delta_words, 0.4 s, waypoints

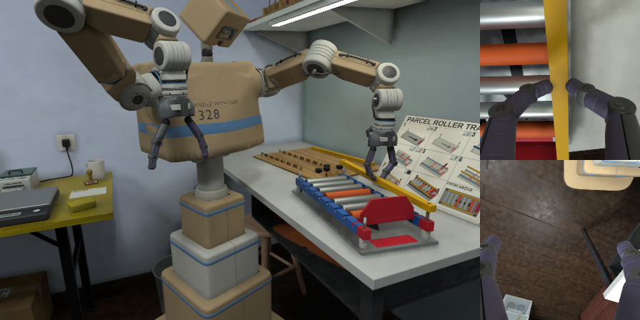R -151 183 770, 0 100 0, 75 0 66, 126, tips 0 -74 146, 0 74 147. L 425 311 978, -3 100 2, 98 2 21, 13, tips 0 14 145, 0 -15 146. Base. Camera 428, -1 24 97, 100 3 0

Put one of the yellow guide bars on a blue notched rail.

R right 0 tipaway 0i500500500 L right 1 down 8 away 1 tipaway 0 close 13t500473486i500539475 B500500500
